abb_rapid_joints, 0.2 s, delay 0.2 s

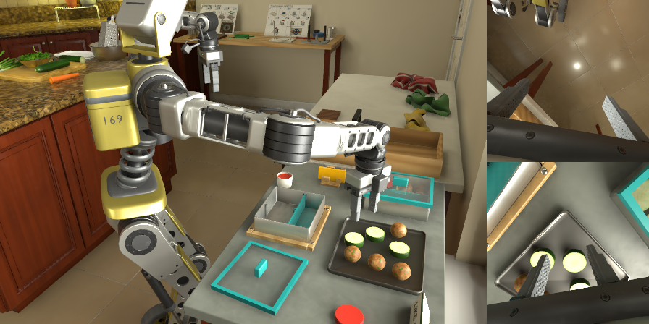R joints 90 57 -106 83 -89 75 -80, 488 -356 64, 0 -1 -100, 96 28 0, 55. L joints 0 110 18 136 -63 87 -132, 274 296 250, 0 0 -100, 0 100 0, 110. Torso joints 419. Base. Camera -46 -1061 637, 27 85 -45, 95 -32 -4
T_ROB_R: MoveAbsJ [90.2,56.5,-105.6,83.2,-88.5,74.9,-79.6], vmax, fine, tool0;
T_ROB_R: g_MoveTo 54.9;
T_ROB_L: MoveAbsJ [0.3,110.5,17.8,135.7,-63.1,87.3,-131.8], vmax, fine, tool0;
T_ROB_L: g_MoveTo 110.0;
Set_torso [419.3];
Set_base [0.0,0.0,0.0];

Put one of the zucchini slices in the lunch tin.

T_ROB_R: MoveAbsJ [89.9,56.9,-103.8,77.6,-87.4,76.3,-112.4], vmax, fine, tool0;
Set_base [-0.3,-0.1,0.0];
